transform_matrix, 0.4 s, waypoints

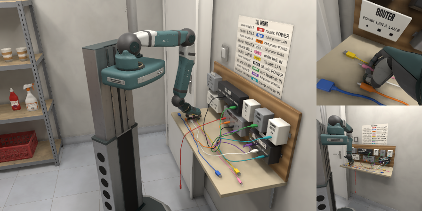R 187 414 876, -26 31 -91, 76 65 0, 1, tips 18 35 106, 19 57 107, 6 44 68. Base. Camera 897 -918 1664, -54 73 -41, 81 58 -3
matrix: -0.594 0.761 -0.261 0.187 0.696 0.649 0.308 0.414 0.404 0.002 -0.915 0.876; gripper: 0.001; thumb: 0.018 0.035 0.106; index: 0.019 0.057 0.107; middle: 0.006 0.044 0.068
base: 0.000 0.000 0.000

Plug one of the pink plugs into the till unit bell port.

matrix: -0.543 0.794 -0.275 0.187 0.709 0.608 0.356 0.415 0.450 -0.002 -0.893 0.876; gripper: 0.000; thumb: 0.018 0.037 0.105; index: 0.019 0.054 0.106
